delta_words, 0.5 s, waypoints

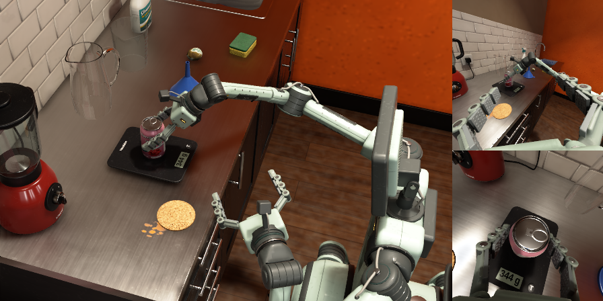R -163 1155 1205, -69 72 4, 5 0 100, 77. L 73 968 865, -27 7 96, 91 -30 28, 116. Camera 1245, 3 71 71, 100 -4 0

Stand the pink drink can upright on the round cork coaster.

R right 0 close 20 L right 0
